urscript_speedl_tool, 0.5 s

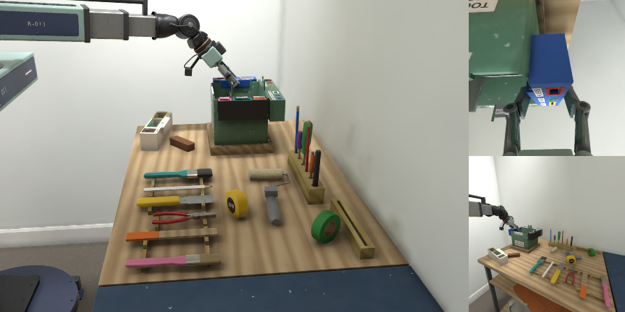R -3 388 1485, 64 76 6, -10 0 100, 55. Base. Camera 560, 0 41 91, 100 0 0

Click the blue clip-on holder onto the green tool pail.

speedl(in_tool([0.000, 0.002, -0.058, 0.00, 0.00, 0.00]), a=5)
rq_move(109)
set_base([0.000, 0.000, 0.000])
